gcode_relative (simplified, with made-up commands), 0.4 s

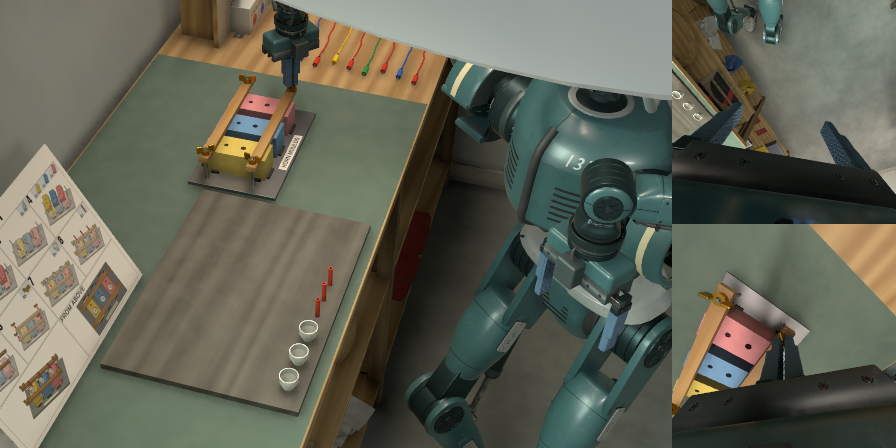R 146 -703 98, 0 -1 -100, -100 1 0, 5. L 323 262 345, 0 0 -100, 0 100 0, 110. Base. Camera 1153 849 1336, -44 -60 -66, -82 57 4

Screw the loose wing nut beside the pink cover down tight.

T1 G91 G1 X0.0 Y0.0 Z0.0 A-0.1 B0.1 C0.1 S16.8
